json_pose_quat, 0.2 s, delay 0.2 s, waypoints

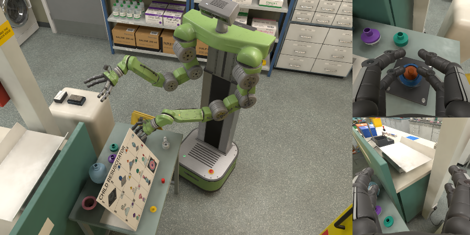R 587 -442 368, 93 -24 -28, -25 -97 0, 126, tips 18 -74 147, 18 74 147, -18 74 147, -18 -74 147. L 538 -243 87, 51 -64 -58, -79 -62 0, 20, tips 18 19 147, 18 -18 146, -18 -19 147, -18 18 147. Base. Camera 1248 571 1392, -55 -39 -74, -58 81 0
{"right": {"position": [0.587, -0.442, 0.368], "rotation": [0.075, 0.793, -0.101, 0.597], "gripper": 0.126, "thumb": [0.018, -0.074, 0.147], "index": [0.018, 0.074, 0.147], "middle": [-0.018, 0.074, 0.147], "ring": [-0.018, -0.074, 0.147]}, "left": {"position": [0.538, -0.243, 0.087], "rotation": [0.200, 0.799, -0.388, 0.414], "gripper": 0.020, "thumb": [0.018, 0.019, 0.147], "index": [0.018, -0.018, 0.146], "middle": [-0.018, -0.019, 0.147], "ring": [-0.018, 0.018, 0.147]}, "base": [0.000, 0.000, 0.000]}

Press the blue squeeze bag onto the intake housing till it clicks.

{"right": {"position": [0.590, -0.434, 0.364], "rotation": [0.076, 0.791, -0.096, 0.600], "gripper": 0.124, "thumb": [0.018, -0.069, 0.147], "index": [0.018, 0.069, 0.147], "middle": [-0.018, 0.069, 0.147], "ring": [-0.018, -0.069, 0.147]}, "left": {"position": [0.538, -0.243, 0.093], "gripper": 0.024, "thumb": [0.018, 0.020, 0.147], "index": [0.018, -0.020, 0.146], "middle": [-0.018, -0.020, 0.147], "ring": [-0.018, 0.020, 0.147]}}
